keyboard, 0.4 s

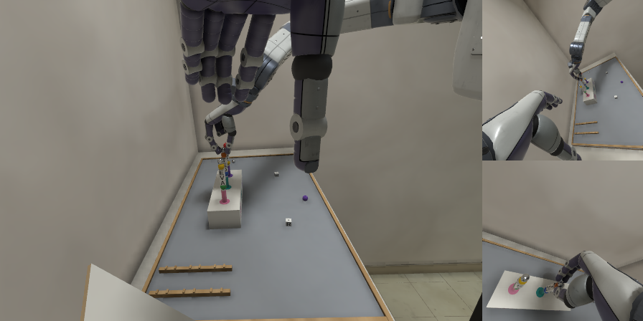R -64 222 610, 1 100 0, -93 1 36, 12, tips 16 33 125, 23 57 125, 5 64 126, -10 43 56, -22 41 51. L 15 45 197, -11 97 23, 39 26 -88, 96, tips 15 12 123, 21 -106 124, 4 -106 125, -13 -107 122, -28 -104 102. Base. Camera 408, -3 39 92, 100 7 0

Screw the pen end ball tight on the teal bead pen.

R> d1 f1 q37 thumb 0 8 0 index 0 -5 0 middle 1 -8 -1 ring 0 -1 9 little 1 -2 8
